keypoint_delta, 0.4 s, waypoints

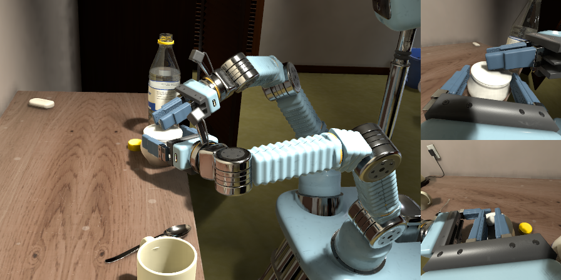R -75 426 987, -74 34 -58, -61 0 79, 20. L -64 463 977, -61 10 79, 79 0 61, 88. Camera 1398, 3 43 90, 100 -7 0

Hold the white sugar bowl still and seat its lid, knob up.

R500510497486501519511501488 L501500501494501496502500500
